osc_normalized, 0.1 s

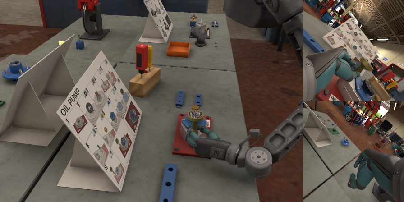R 441 -417 388, 1 -1 -100, 100 2 1, 13, tips 17 27 107, 17 67 108, 6 43 74, -10 41 66. L 351 410 85, 16 -98 -8, -99 -16 -5, 8, tips 22 -33 124, 23 -58 124, 7 -56 124, -10 -43 56. Base. Camera 634 1138 655, -16 -84 -52, -98 18 1

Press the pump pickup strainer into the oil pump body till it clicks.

[0.000, 0.000, 0.000, 0.000, 0.000, 0.000, 0.74, 0.000, 0.000, 0.000, 0.000, 0.000, 0.000, 0.000, 0.000, 0.000, 0.000, 0.000, 0.000, 0.000, 0.000, 0.006, -0.001, 0.003, 0.004, 1.00, 0.000, 0.000, 0.000, 0.000, 0.000, 0.000, 0.000, 0.000, 0.000, 0.000, 0.000, 0.000, 0.000, 0.000, 0.000]
